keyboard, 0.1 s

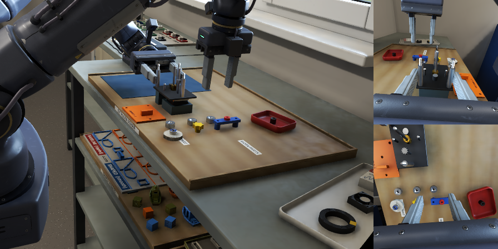R 92 293 953, -5 100 8, 89 0 46, 48. L -22 325 1070, 45 13 -88, -89 0 -46, 65. Camera 405, 3 39 92, 100 -8 0

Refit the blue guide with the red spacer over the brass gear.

R> d7 f11 s6 k1 z23 L> x10
